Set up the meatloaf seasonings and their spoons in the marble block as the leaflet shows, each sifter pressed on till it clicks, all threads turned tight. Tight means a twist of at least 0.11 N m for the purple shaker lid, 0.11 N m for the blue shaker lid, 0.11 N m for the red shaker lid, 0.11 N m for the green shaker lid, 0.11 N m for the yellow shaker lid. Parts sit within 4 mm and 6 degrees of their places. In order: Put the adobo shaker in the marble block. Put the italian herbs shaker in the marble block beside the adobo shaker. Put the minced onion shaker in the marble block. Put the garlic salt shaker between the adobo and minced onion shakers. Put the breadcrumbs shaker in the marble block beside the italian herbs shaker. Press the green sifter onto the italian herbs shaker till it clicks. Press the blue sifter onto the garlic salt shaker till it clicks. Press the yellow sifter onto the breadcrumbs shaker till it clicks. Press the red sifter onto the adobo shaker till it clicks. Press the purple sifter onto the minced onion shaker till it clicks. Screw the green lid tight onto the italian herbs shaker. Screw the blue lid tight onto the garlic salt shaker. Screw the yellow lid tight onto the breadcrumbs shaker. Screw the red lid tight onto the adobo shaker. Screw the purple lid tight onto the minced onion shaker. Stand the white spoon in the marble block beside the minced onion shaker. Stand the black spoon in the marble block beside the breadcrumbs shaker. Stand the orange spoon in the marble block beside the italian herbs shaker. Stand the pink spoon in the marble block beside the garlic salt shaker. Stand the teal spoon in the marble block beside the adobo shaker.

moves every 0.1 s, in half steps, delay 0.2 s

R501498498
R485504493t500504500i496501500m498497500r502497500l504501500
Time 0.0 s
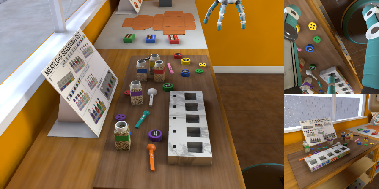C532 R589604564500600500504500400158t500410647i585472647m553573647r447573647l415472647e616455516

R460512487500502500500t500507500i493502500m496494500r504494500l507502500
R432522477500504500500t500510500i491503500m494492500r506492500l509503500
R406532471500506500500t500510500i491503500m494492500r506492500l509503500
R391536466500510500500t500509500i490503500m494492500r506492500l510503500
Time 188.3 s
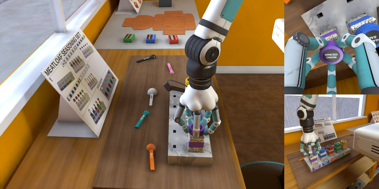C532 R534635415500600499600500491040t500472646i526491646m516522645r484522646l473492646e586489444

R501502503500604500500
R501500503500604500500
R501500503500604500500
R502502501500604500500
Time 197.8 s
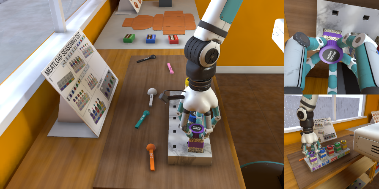C532 R534636415500600500578500563040t500471646i527492646m514523645r487524646l472492646e586490443

Rt500499500i500501500m503498500l499499500
Rt500499500i501500500m503499500r499501500l499499500
Rt500495500i504499500m506501500r497503500l495498500
Rt500496500m506502500r497503500l496498500
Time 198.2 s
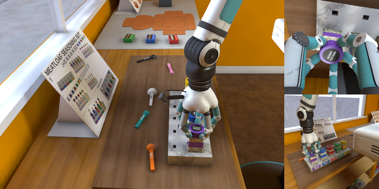C532 R534636415500600500579500562044t500469646i528492646m518523646r486526646l470492646e586490443

Rm506502499
Rl499500500
R501488504499496502500m504502500
R496462511499490502500m504502501
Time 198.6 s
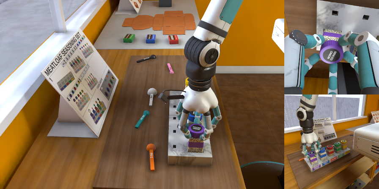C532 R534636415500600500579500562051t500465647i532491646m522523645r484529646l466490646e586490443

R486448523500472500500m501503501r499500500
R473456535500440500500i501499500m498503501r498500500l500499500
R462472544500418500500t500499500m496503501r497500501
R459486547500412500500i502499501r497500501
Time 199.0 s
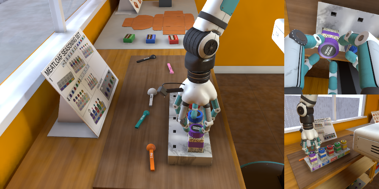C532 R532628418500600500567500574054t500465647i532491646m525526646r483529646l466491646e589486448

R463498547500412500500i501499501
R466504544500412500500m499501500l500499500
R467508542502410501500r499500500
R467512542502408501500
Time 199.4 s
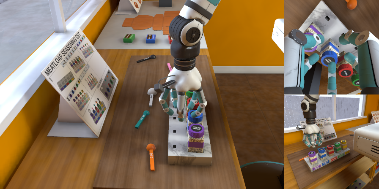C532 R523626428500600499507501600055t500464647i534489647m521528646r480529647l466490646e585487453

R467512542500406500500
R470512540500406500500
R470512540500406500500
R470512539499406502500
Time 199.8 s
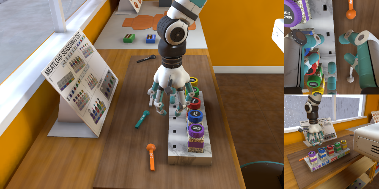C532 R515629437500600500441500580056t500464647i534489647m521529646r479529647l466489646e580491456

R470512539499408502500
R468512540500408500500
R468512540500406500500
R468512540499406502500
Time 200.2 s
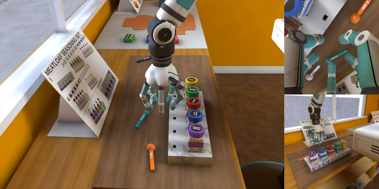C532 R508632446500600500403500522056t500464647i534489647m521529646r479529647l466489646e575495460

R468512540501406503500
R467516542502406501500
R466518544500406500500
R465520547500408500500
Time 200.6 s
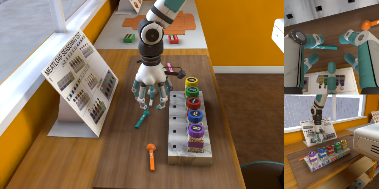C532 R501636454500600500412500453056t500464647i534489647m521529646r479529647l466489646e570500464

R463524547499408502500
R466532544499410502500
R471536537501422503500
R485522520502456501500
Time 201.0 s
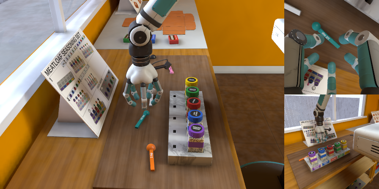C532 R492641464500600499464499407056t500464647i534489647m521529646r479529647l466489646e564508469

R497506508
R502498501499498502500
R502498501499500502500
hold
